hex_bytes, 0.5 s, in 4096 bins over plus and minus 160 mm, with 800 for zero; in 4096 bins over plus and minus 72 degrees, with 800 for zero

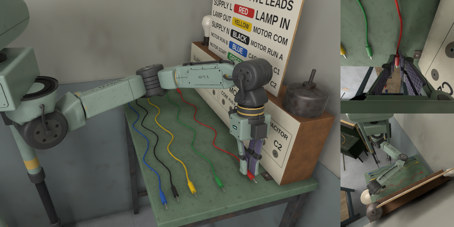R 211 461 494, 7 98 -20, 95 -1 32, 11. Base. Camera 504, 1 52 86, 100 -1 0

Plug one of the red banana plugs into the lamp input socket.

C4484743B76B803530FFF800800800
